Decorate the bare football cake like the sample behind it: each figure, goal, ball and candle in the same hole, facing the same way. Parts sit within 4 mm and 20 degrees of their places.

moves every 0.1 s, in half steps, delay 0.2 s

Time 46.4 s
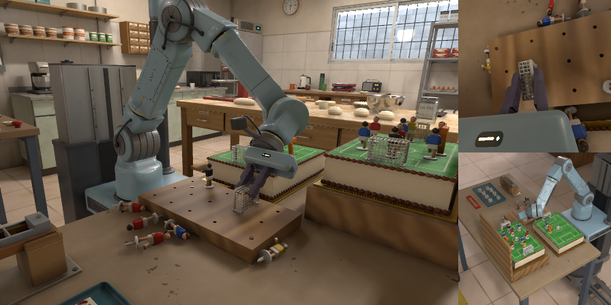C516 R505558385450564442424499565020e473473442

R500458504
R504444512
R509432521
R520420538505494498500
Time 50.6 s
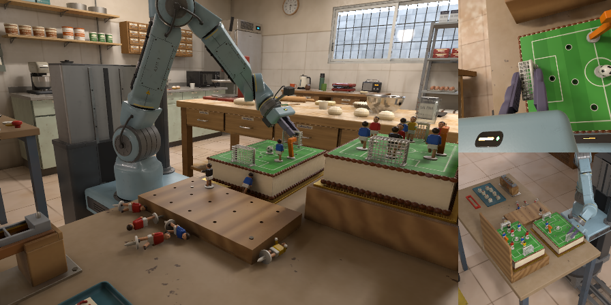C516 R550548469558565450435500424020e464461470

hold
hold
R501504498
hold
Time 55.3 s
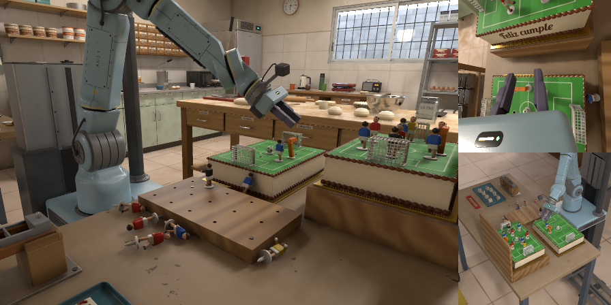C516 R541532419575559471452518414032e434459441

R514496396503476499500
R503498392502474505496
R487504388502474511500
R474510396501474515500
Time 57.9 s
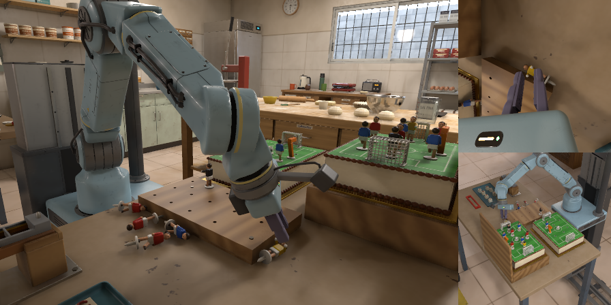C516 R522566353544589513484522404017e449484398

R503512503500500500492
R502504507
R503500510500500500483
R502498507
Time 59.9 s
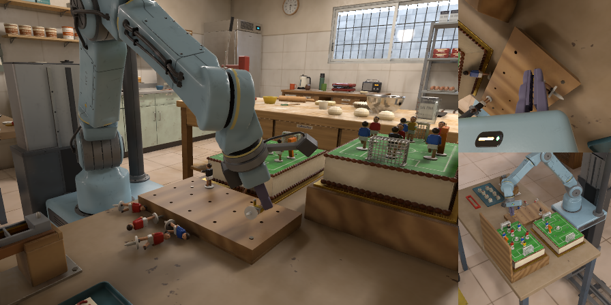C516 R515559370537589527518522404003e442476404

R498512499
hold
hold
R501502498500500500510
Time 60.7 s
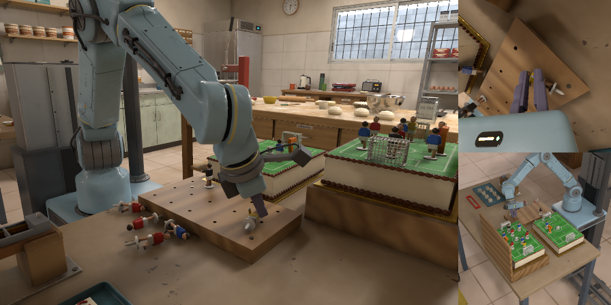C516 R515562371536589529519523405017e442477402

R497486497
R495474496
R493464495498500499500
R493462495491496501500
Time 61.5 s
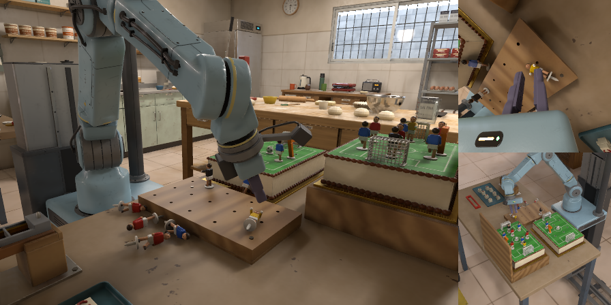C516 R513553369532592523524515404017e441473409

R508500514452468524507
R509502516452466529500
R509502514455464532506e531496542
R508502514457464535500
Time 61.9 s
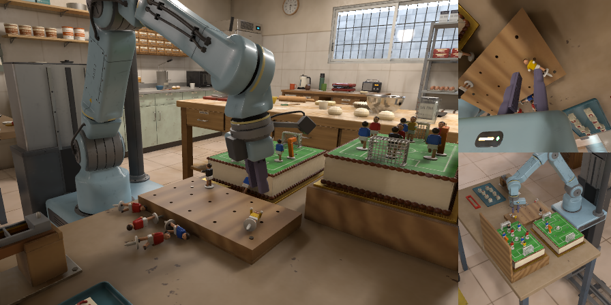C516 R515552372515599496545490411025e447469420

R507500516458466537505
R509498516461466541500
R509500514465468542500
R508500514466470545500
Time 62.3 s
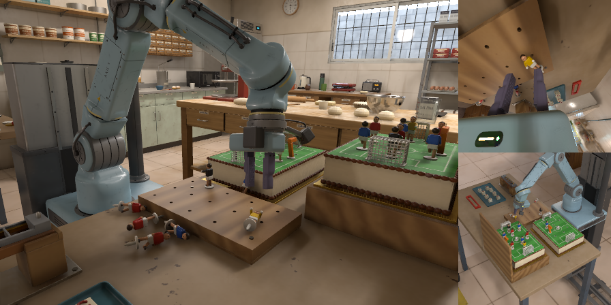C516 R516552375494594467570480432036e455470428

R506500513468474543500
R503506508475480537500
R503510503482486530500
R499510497489492517500
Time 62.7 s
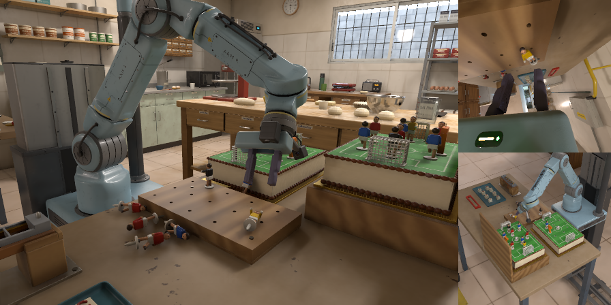C516 R518551377478580444587490451036e463472434

R498510495495496509500
hold
R500504500
hold
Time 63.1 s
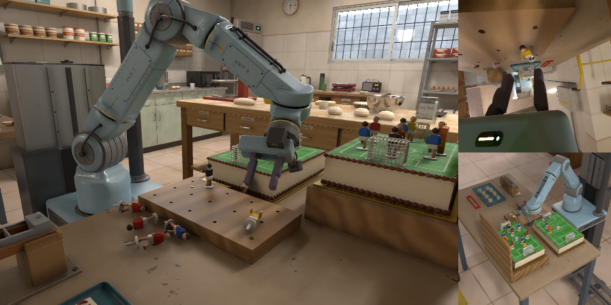C516 R518554377471570435591500458036e468475437

hold
hold
R498508493500496500500
R497516486502492501500
R494528476502490501500
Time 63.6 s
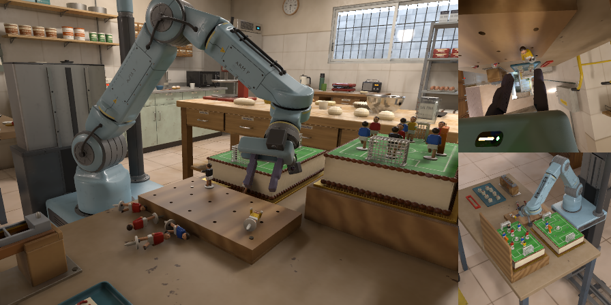C516 R518554377471570435591500459036e468475436

R493536474500490500500
R490536475
R493528480
R494518487
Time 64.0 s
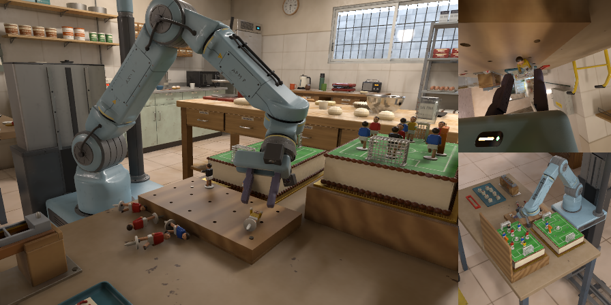C516 R516561371475571434594500465036e469477433

R495510492500500500492
R492504499
R490502503500500500480
hold
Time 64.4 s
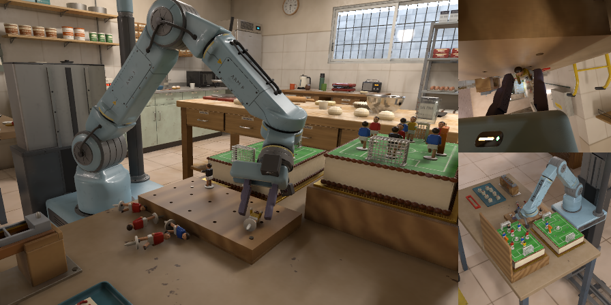C516 R515564369475571434594500465028e469478432

R497500501
hold
hold
R500494500500500500490
R500488500
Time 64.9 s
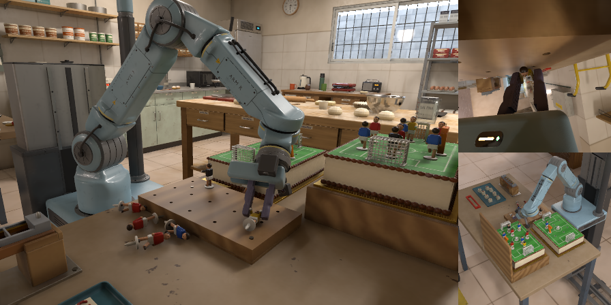C516 R514564370475571434594500465022e469477432

R499476502
R501466503
R503446508
R505430515
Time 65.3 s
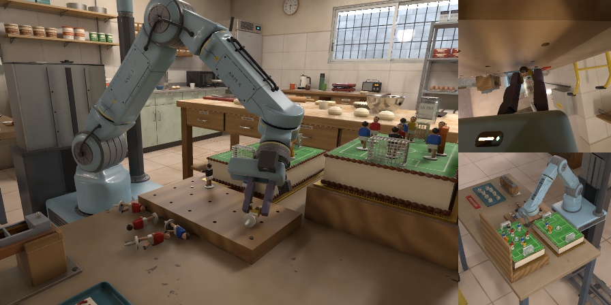C516 R514561370475571434594500465022e468476433

R507416526503500497500
R511406538507502494500
R517406551515502489500
R524412567524502481500
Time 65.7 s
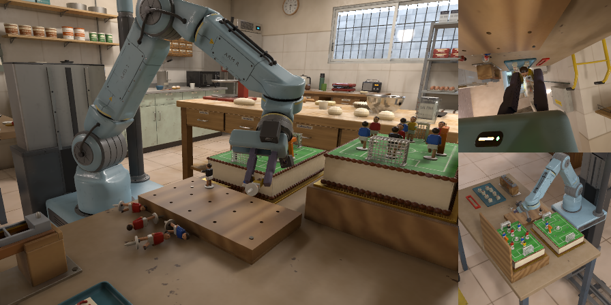C516 R515544374476572435594499465022e460470438

R526426578533504474500
R530438589542506469500
R534454597550508466500
R534468601552508464500
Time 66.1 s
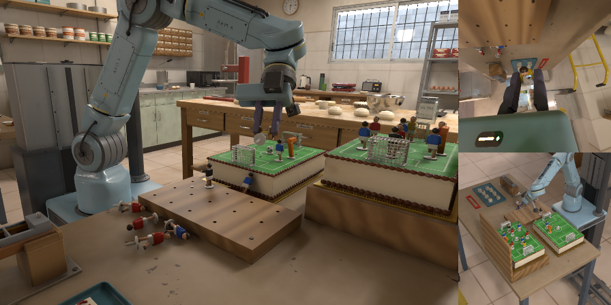C516 R521526390488587452592492462022e450464442

R534480601553508467500
R536488602555508468500
R537500604555510468500e475492493
R535508604555510468500
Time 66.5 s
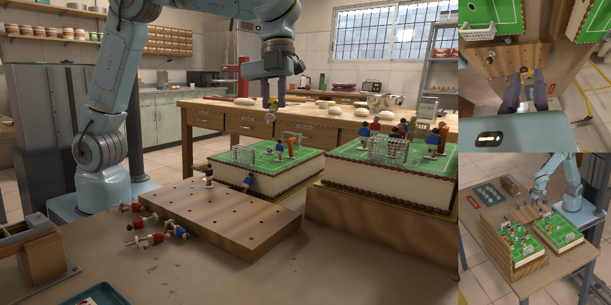C516 R528519412510599488586485452022e445462442

R536514606559510469500
R535522604558508471500
R533530598555506474500
R532538596552506475500
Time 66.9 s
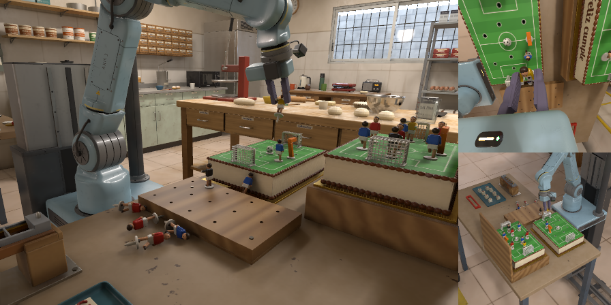C516 R536521435533590527579489440022e441461441

R529552586544506480500e518512475
R525562574533504487500e527516470
R518564558521502491500
R512560541510502495500
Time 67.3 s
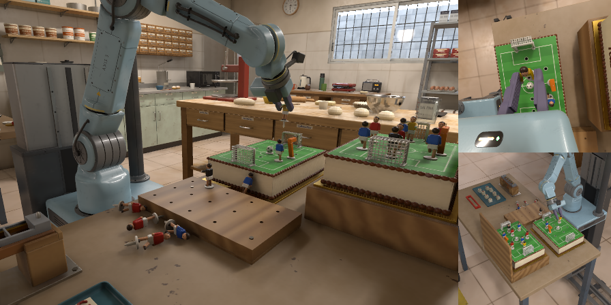C516 R543529454548570553576498435022e445463437

R506546524
R503528510
R499512502
hold
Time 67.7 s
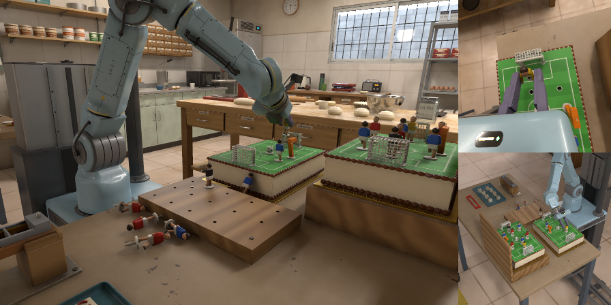C516 R545540462551564558575500434022e449465434

hold
R500500500
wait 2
R500502500
R500506500500502500500
R500508500499504497500
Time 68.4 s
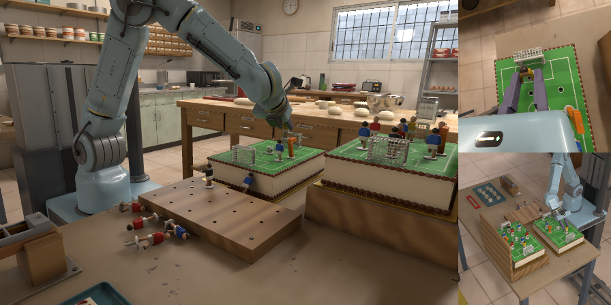C516 R545541462551564558575500434022e450466434

R499508502497504497500
R499510502499504497500
R502510501
R501512498
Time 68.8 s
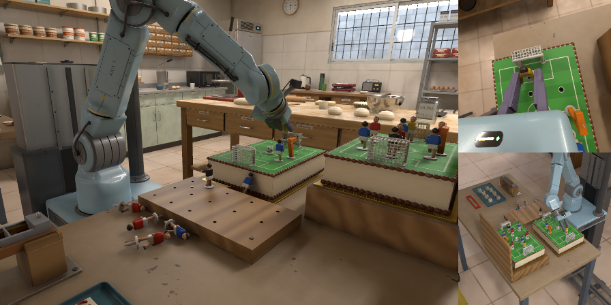C516 R545543463553564556573498432022e450466434

R500512500
R499510502
R500510500
R500510500
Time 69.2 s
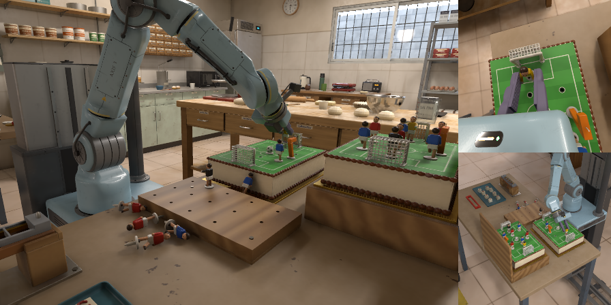C516 R545545463554564555573498432022e451466433

R500510500
R500510500
R500510500
R500508500
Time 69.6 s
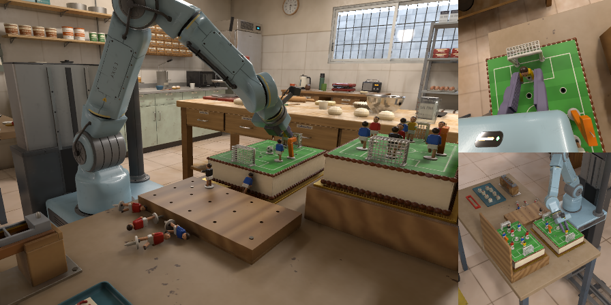C516 R545548463554564555573498432022e452467432

hold
hold
R500502500
hold
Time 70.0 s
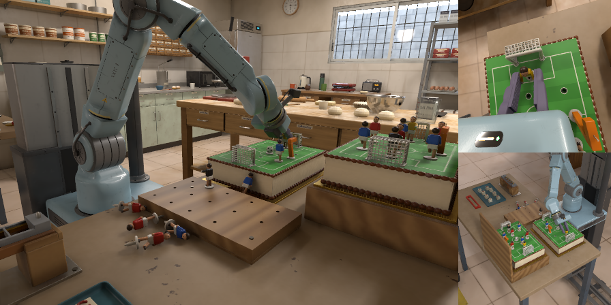C516 R545549463554564555573498432022e452468431

hold
R503500499500500500511
R503500499500500500514
R503500497
R504498495
R503494493
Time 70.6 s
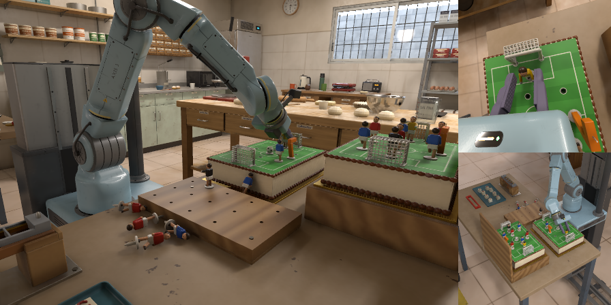C516 R546549462554564555573498432036e453468431

R498488495
R492476493
R488466487
R478462474
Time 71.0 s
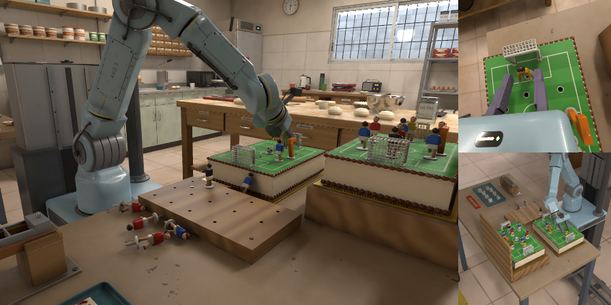C516 R545547461554564556573498432036e452467431

R465464463497502501500
R448472446496502505500
R435480436496502505500
R425488422495502507500
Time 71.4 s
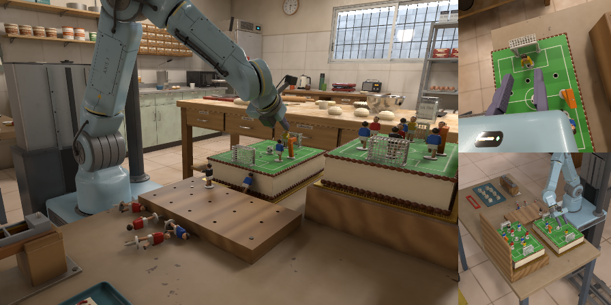C516 R537538453553565554572498431036e441462435

R417492415495502507497
R414496411495504509500
R414498411495504509495
R415498414495502507500
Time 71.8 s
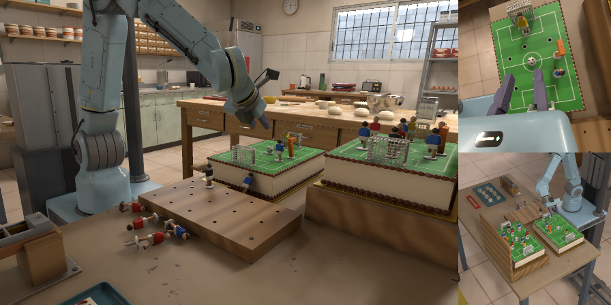C516 R520536435551570550571499429033e430458438

R416500412495502507496
R415500414493504508500
R414502411493504508497
R414506411495504507500
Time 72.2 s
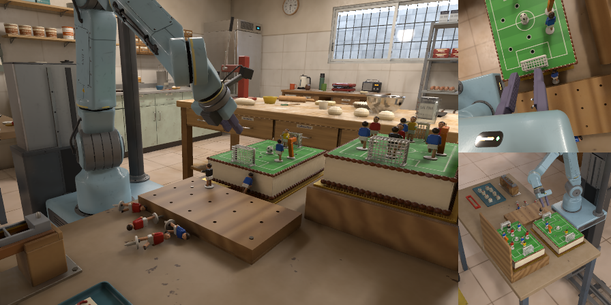C516 R501536416549574546569499428025e423457440

R414512411495504507497
R414518411493504508500
R416522412493502508500
R419532415495502507500e486510452
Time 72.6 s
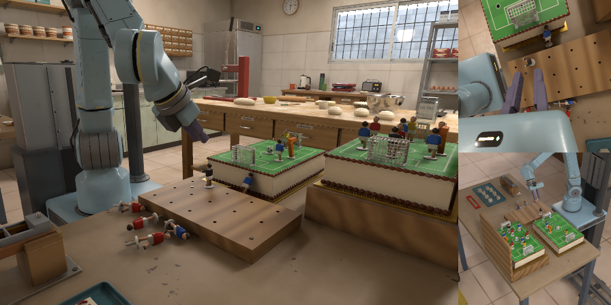C516 R482538397546578541567500426019e420457436

R421542416495504507500
R428554425495504507500
R439562436493502506500
R454564452
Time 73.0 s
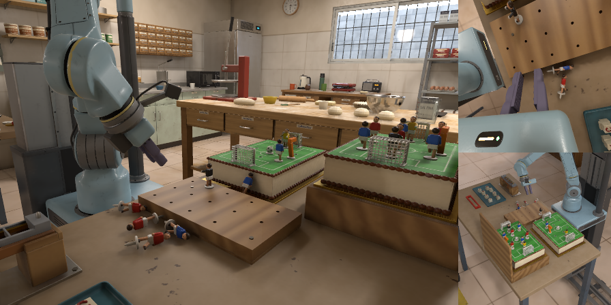C516 R465546380543582537565500424019e418460425

R470558467497502503500
R487542484
R494526493
R498512499
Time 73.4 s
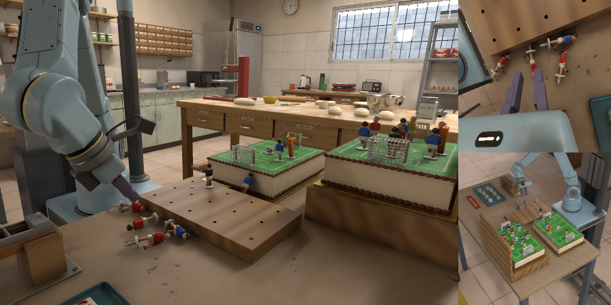C516 R458558372542584535564500424019e417464415

hold
hold
hold
hold
R504510501
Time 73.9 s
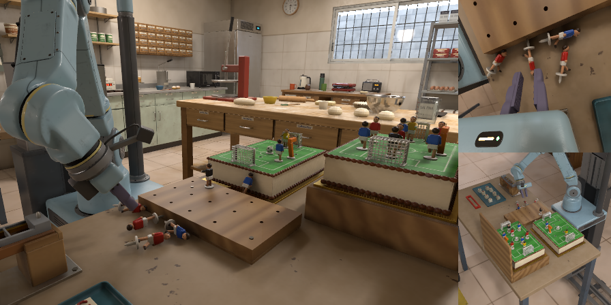C516 R458560372542584535564500423019e417464414

R507520505
R512532509502500501500
R515540512
R515540512
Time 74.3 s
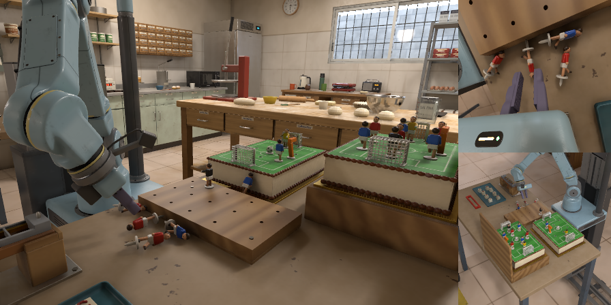C516 R459564373542584535564500423019e419466412

R511532511
R508520507
R505512504500500500493
R498506506
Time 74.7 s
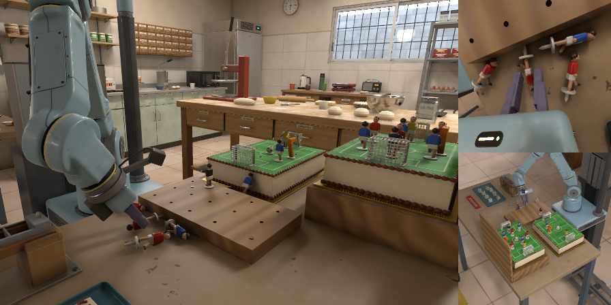C516 R462571375542584535564500423019e420468409

R495502507500500500481
R496500505
hold
hold
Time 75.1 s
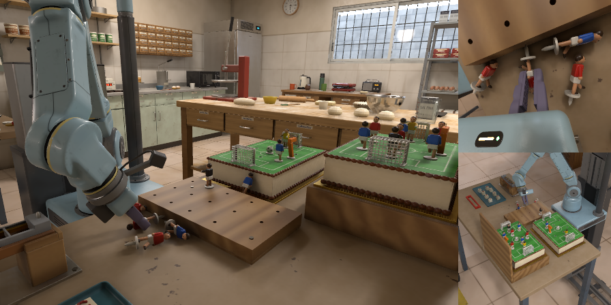C516 R461572376542584535564500423009e420467409

R500498500
R500494500
R500488500
R498476499
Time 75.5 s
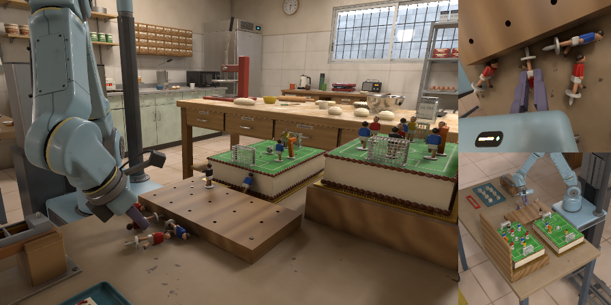C516 R461571376542584535564500423009e420467409

R498462499499498502500
R503446508499492508500
R509434521498484512500
R518424537495476519500
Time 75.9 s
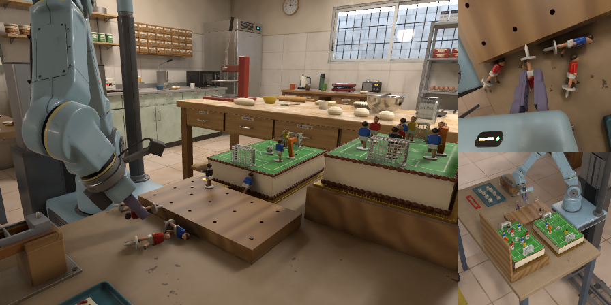C516 R461563377538585536566502425009e420464415

R525420552492468527500
R533426564488460532500
R536438568483456534500
R540452569476454534500
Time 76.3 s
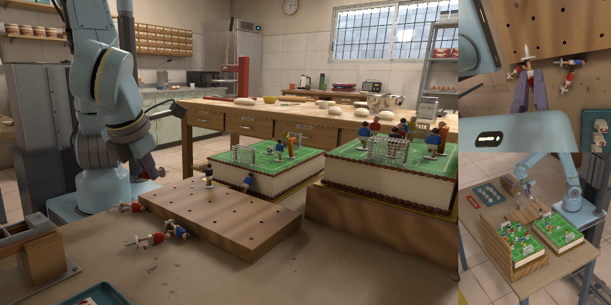C516 R466547388514592536581511442009e422459430

R542464570473454532500
R542474568468452528500
R546482565464452522500
R548488564460452515500
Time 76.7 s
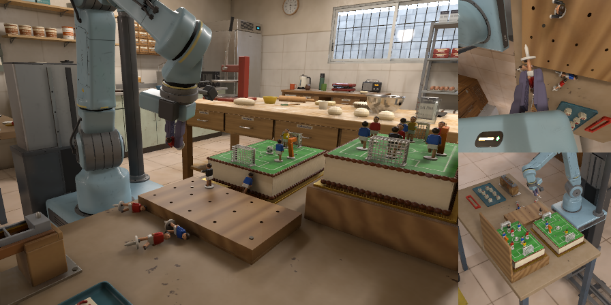C516 R476538402481597515592523469009e425457441

R553492563458452509500
R557494563458452503500
R561498564458452497500
R564502568459452490500
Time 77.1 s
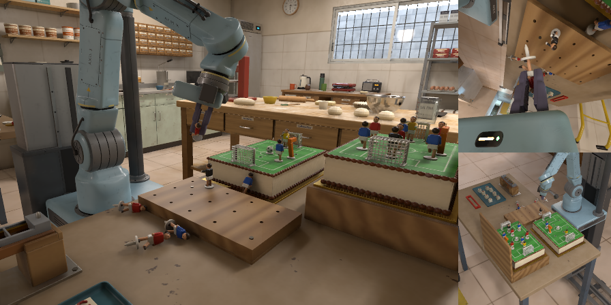C516 R487536416474594476597526496009e427456448

R566504573461452485500
R566506575465450480500
R568506580468450477500
R568508584472448472500
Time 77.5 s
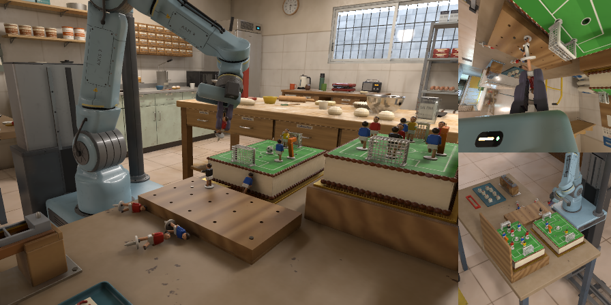C516 R501536432498583444595519525009e430457453

R566510585475448469500
R561514588481448467500e526506506
R556518588484450468500
R543522572489460474500
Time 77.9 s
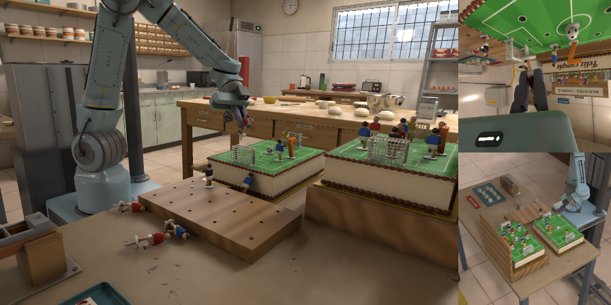C516 R516539451539567436582507557009e435458455

R530522556493470480500
R518520531496484488500
R508516512498494495500
hold
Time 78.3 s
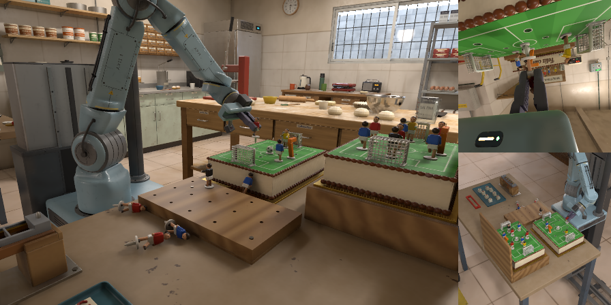C516 R523543463562555444567500574009e443460456

hold
hold
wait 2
R500504500504498501500
R501510498507498505500
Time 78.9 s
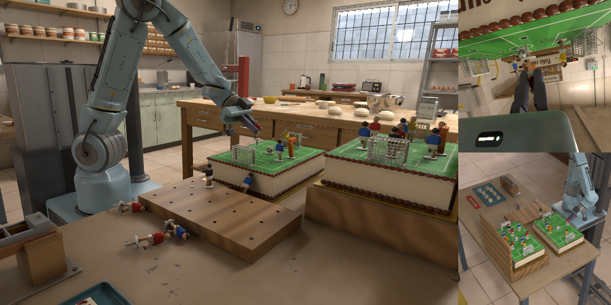C516 R523544464563555444567500575009e444460456

R499512497506500507500
R501512498
R500512500
R500512500
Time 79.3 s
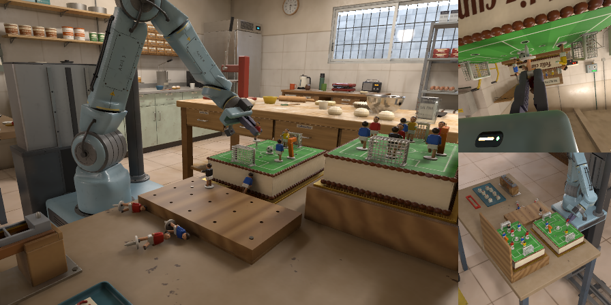C516 R523546463561558447566499575009e444460455

R500510500
R498512499
R498512499
R499510502
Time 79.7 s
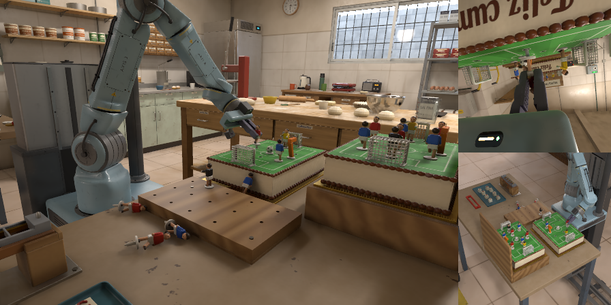C516 R524548463561558447566500575009e446461455

R499510502
R499510502
R499508502
R500500500
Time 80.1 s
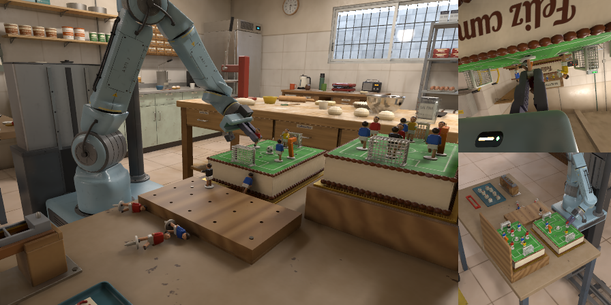C516 R523551463561558446566500575009e448462455

hold
hold
hold
hold
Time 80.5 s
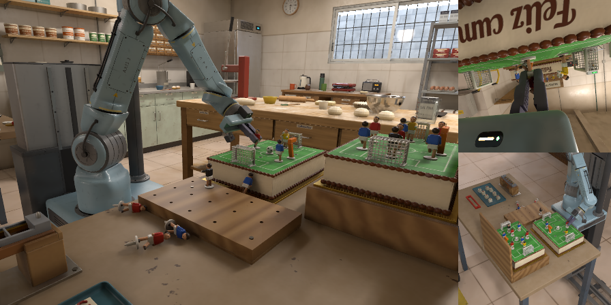C516 R523551463561559447566500575009e448462455

hold
R501500503500500500510
R503500503
R504500506
R504498506
R500494504
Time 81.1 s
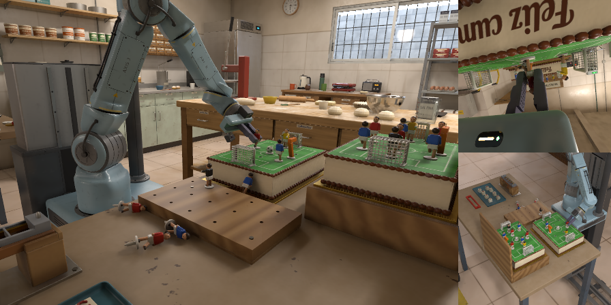C516 R524551464561559447566500575019e449462455

R496488505
R493478508
R488468510
R484458502
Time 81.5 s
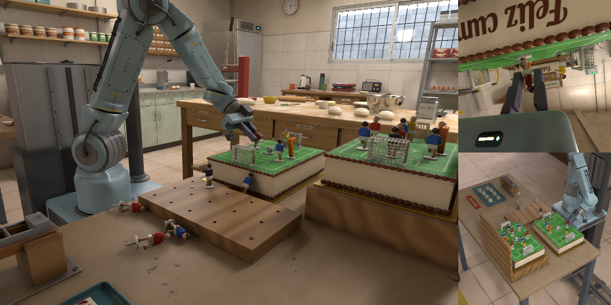C516 R524549465561559447566500575019e446461456

R480448490499502502500
R477444470497506507500
R474446451494512517500
R469454435491518529500
